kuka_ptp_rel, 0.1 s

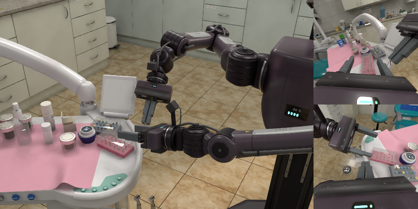R joints 92 145 -76 141 -49 21 80, 331 -431 75, 75 18 -63, 29 -95 7, 2. L joints 98 -18 -112 69 10 3 87, 413 -431 82, 2 -98 -20, -95 4 -30, 69. Torso joints 552. Camera 1020 26 611, -74 -45 -50, -52 85 0

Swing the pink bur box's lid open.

R: PTP_REL {A1 0.04, A2 0.12, A3 -0.10, A4 0.05, A5 0.10, A6 0.02, A7 0.05}
R: GRIP(3.1)
L: PTP_REL {A1 -0.69, A2 -0.31, A3 0.33, A4 -0.54, A5 -0.39, A6 0.13, A7 -0.66}
